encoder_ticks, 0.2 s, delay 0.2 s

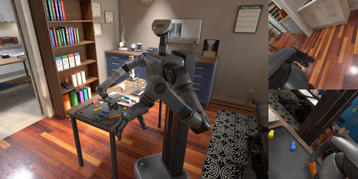R joints 23 66 -53 79 -78 87 43, 361 -310 69, -4 1 -100, -81 59 4, 22, tips 17 20 124, 26 72 125, 6 44 74, -13 40 66. L joints -7 48 37 133 60 -99 11, 422 454 399, 0 0 -100, -100 0 0, 96, tips 17 13 122, 29 -106 123, 6 -107 125, -18 -107 121. Torso joints 727. Base. Camera 586 1006 833, -28 -87 -39, -95 31 -1
2315,2796,1443,2950,1155,3032,2540,22,17,20,124,26,72,125,6,44,74,-13,40,66,1969,2598,2471,3561,2735,920,2177,96,17,13,122,29,-106,123,6,-107,125,-18,-107,121,727,0,0,2048

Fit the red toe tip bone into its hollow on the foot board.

2465,2607,1377,2848,1084,3088,2573,22,17,20,124,26,72,125,6,44,75,-13,41,66,1968,2597,2471,3562,2736,919,2177,96,17,13,122,29,-106,123,6,-107,125,-18,-107,121,728,0,0,2048
